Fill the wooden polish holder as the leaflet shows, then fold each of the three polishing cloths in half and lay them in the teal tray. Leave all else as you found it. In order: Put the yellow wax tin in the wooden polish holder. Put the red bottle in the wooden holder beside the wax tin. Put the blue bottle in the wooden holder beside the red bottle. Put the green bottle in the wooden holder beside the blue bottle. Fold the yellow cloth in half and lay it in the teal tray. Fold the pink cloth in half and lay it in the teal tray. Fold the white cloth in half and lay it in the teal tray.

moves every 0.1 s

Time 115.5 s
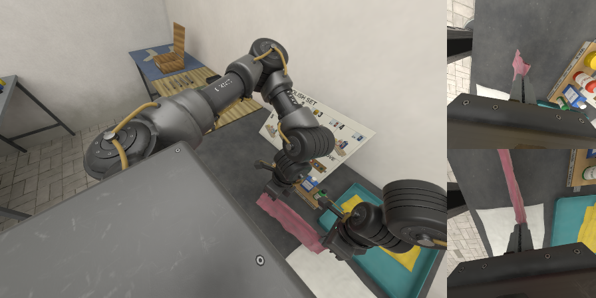C551 R580638269500600500574500567003e624540237 L547638306501600499574500567002e527543358

R504502497 L502501500 B532497421
L499501500501500501500 B533497419
L499501501 B531497423
B528497431
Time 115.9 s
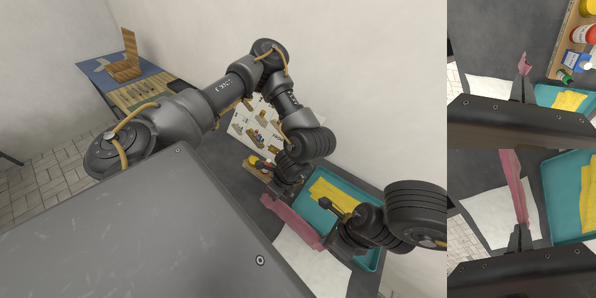C551 R579638269499600501574500567003e623540237 L547638306500600499574500567002e527543358

R500501499 B523498442
B517498459
L496500501 B510498478
R498500500
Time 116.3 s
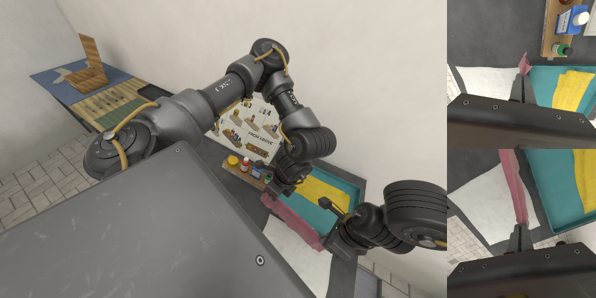C551 R579638269499600501574500567003e622540237 L546638306500600499574501567002e526542358

R498500501 L495500502
hold
hold
R502502499
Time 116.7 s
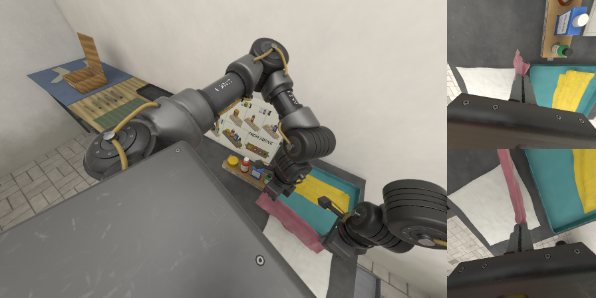C551 R580638270500600501574500567003e623540237 L547638306501600499574500567002e527542358

hold
hold
hold
R499499500500500500500 L499500500500500500500 B500500500
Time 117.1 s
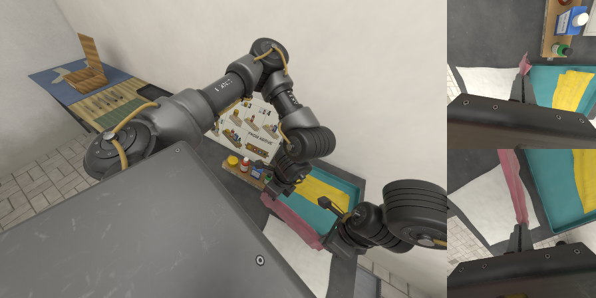C551 R579638270499600501574500567003e623540238 L546638307500600499574500567002e527542358

R500500500
hold
hold
hold
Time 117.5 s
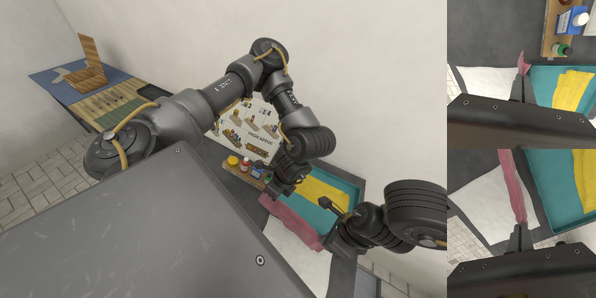C551 R579637270499600501574500567003e623540237 L546637306501600499574500567002e526542358

hold
hold
hold
hold
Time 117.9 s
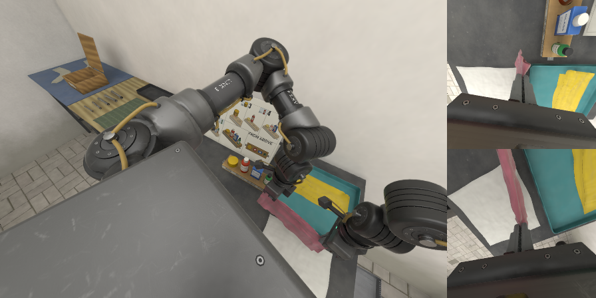C551 R579637270499600501574500567003e623540237 L546637306501600499574500567002e527542358

hold
hold
hold
hold
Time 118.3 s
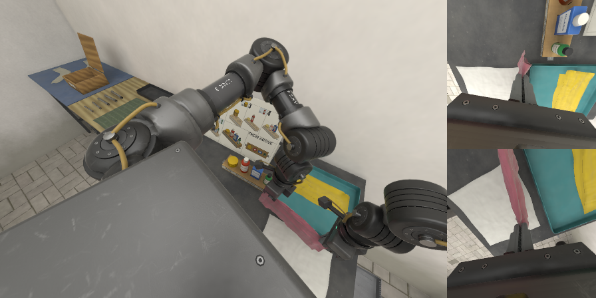C551 R579637270499600501574500567003e623540237 L546637306501600499574500567002e527542358

hold
hold
hold
hold
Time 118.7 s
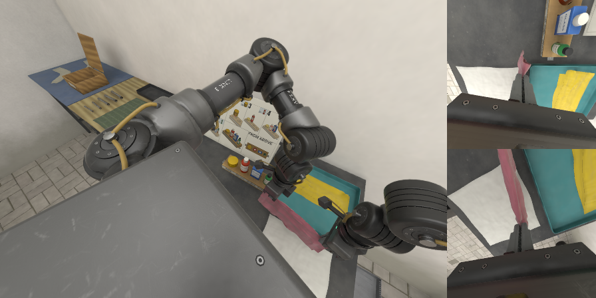C551 R579637270499600501574500567003e623540237 L546637306501600499574500567002e527542358

hold
hold
hold
hold
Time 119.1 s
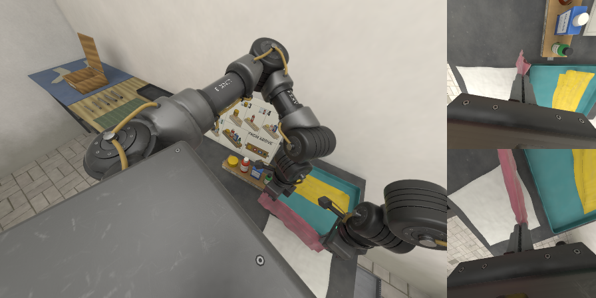C551 R579637270499600501574500567003e623540237 L546637306501600499574500567002e527542358

hold
hold
hold
hold
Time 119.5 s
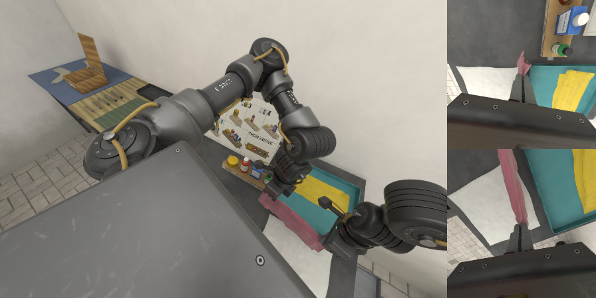C551 R579637270499600501574500567003e623540237 L546637306501600499574500567002e527542358

hold
hold
hold
hold
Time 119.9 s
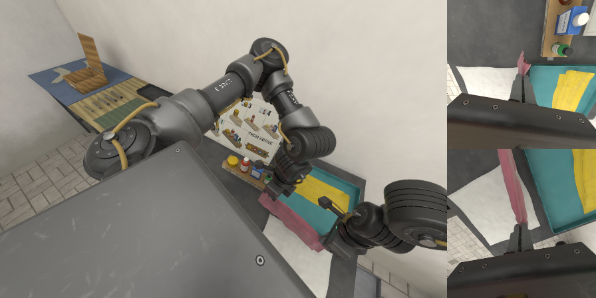C551 R579637270499600501574500567003e623540237 L546637306501600499574500567002e527542358

hold
hold
R502501500 L501501500
R509501498500498499500 L506501495500498500500
R518502496500495499500 L513501489500494500500
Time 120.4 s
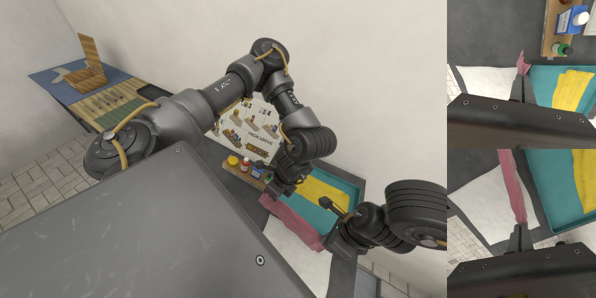C551 R580637270499600501574500567003e624540236 L547637306501600499574500567002e527542357

R532503495499490500500 L523502482501489501500
R543503495499487500500 L532504480501487501500
R550505501500487499500 L540507486501487500500
R551507511500490499500e509500483 L544509498500490500500
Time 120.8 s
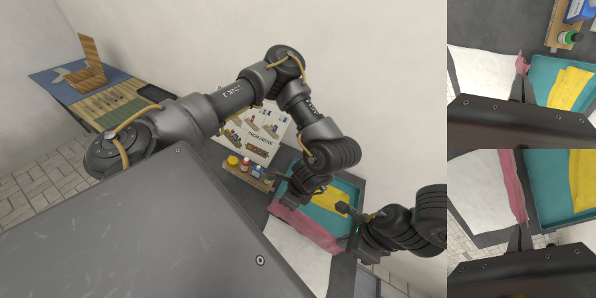C550 R595639269500600500562500578003e629540227 L558639300500600500562500579002e535544349

R547510524500494499500e500503500 L543511517
R541511535 L539513533500498499500
R534514538 L532514539
R529515537 L527515536e498506503
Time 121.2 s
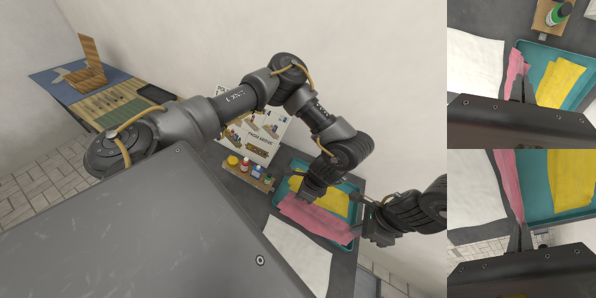C551 R611642278500600500558500582003e628542230 L573643307499600500558500582002e537548348

R525516533 L524516532
R523516530 L523516530
R520518529 L520518528
R519520530501500499500 L519520528
